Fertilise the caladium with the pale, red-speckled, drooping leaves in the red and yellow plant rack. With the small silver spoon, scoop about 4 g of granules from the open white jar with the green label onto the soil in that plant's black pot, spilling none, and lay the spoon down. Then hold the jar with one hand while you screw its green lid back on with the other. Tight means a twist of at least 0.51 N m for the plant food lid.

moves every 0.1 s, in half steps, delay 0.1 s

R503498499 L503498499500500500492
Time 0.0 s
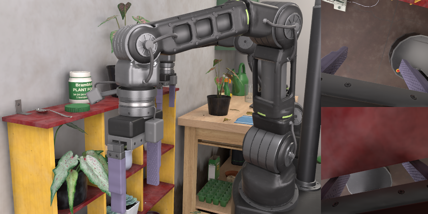C511 R509569590500600500545500589110e585496552 L494569386500600500545500590110e566489429

R505496491498500503500 L501496503499500502500
R508490477498502508500 L497492510500500504500
R515482458494502515500 L491484520499500509492
R521474436490504522500 L483478529498502515492
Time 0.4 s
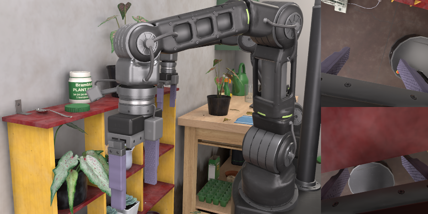C511 R510567584494600498545505589110e592493552 L492568388497600499545502589098e567488431

R523470428485504526500 L474472541498502520492
R521470427481504526500 L470466548497502521492
R512472431478502527500 L467464550498502524492
R506472434476502526500 L466464552499502525492
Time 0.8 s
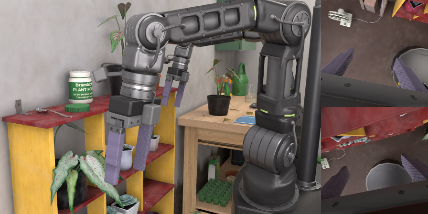C511 R514561568474595485545526586110e614490557 L486561398481598497545511589082e574487436

R494472434479502525500 L466462552500502523492
R481472433482502524500 L464462551500504523492
R464470431490502522500 L464466551502504524492
R450468430499504522500 L465468554503502523492e525500521
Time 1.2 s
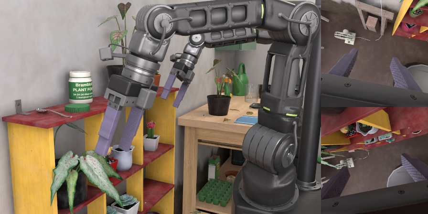C511 R510554554457586474540544580110e623491561 L478553409464593498544519588066e581487440

R444470433509506521500 L465468554504502521492
R444472440517508519500 L465470554506504522492
R451474449525510517500 L464474555509504521492
R461478459529508517500 L465476556510504519492
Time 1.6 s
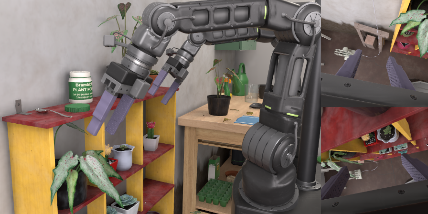C511 R498549540444582487539539583110e620490557 L469547422449586503543522588050e585487443

R466480467530508515500 L464478558511504518492
R467480469530508515500 L463478560512504516494
R464478466529508517500 L463480560513504514500
R461478464529506519500 L465480561513504514500
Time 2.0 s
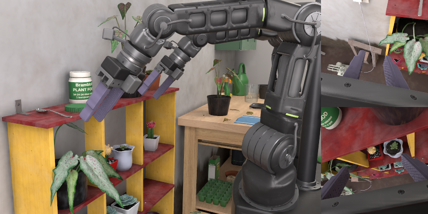C511 R489544532435575509540524588110e615488550 L461542435440579511543520588040e585487441

R457478466530506520500 L466482559514504515500e491500495
R451482472529506521500e469496438 L465482561515504513500
R443484479527506522500e466500430 L465480561516504512500
R437484485527506522500 L467480562516504512500
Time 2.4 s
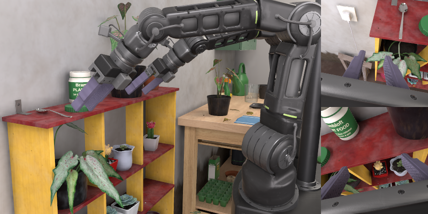C511 R478540526425560527541511590110e607487537 L452538448433571522543514589040e583487439

R431488488526506524500 L467482562519502511500
R424488488523504525500 L467480562520502509500
R418486485520500525500 L470482557518502508500
R417488484519496527500 L474484550516502509500
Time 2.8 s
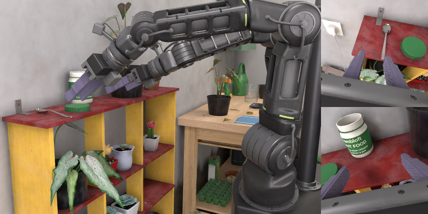C511 R461538522417540538543502590110e596491520 L444535461429562532544505590040e578487435

R431490488515496522500 L481486537512502507500
R452492491509496517500 L491488525509502505500
R474492497506496510500 L497492514
L500496507502500501500
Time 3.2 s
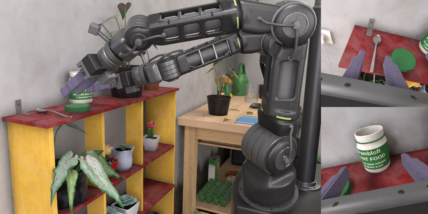C511 R449536519412526539540500592110e589496511 L441533467427557537545500589040e575488433

L503498502
hold
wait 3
R505496503 L506496501
hold
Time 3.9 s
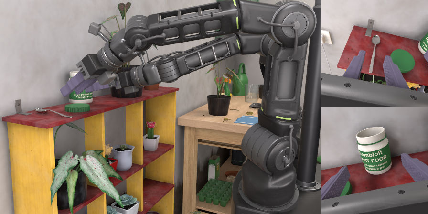C511 R449536519411526538540500592110e589496511 L441533467427557537545500589040e575488433

hold
hold
R493500508 L494506506500500500492
R480502514500502500492 L483516513
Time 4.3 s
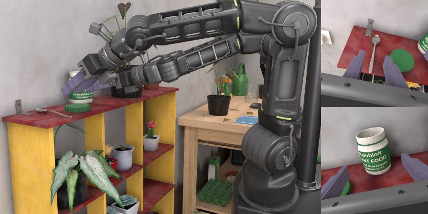C511 R449536520411526538540500592110e589496511 L441533467427557537545500589040e574488433

R465506521 L467530521
R453508526 L460542525
R450510527499498502493 L464546523500500500492
R453510526 L474540517
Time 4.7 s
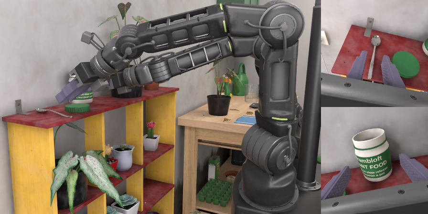C511 R440538524412526539540500591100e580501511 L433541471427558537545500589028e564489430

R461508524 L488528509499500502494
R467508518500500500500 L498516503
R477506512 L503506502
R486504508 L503500502
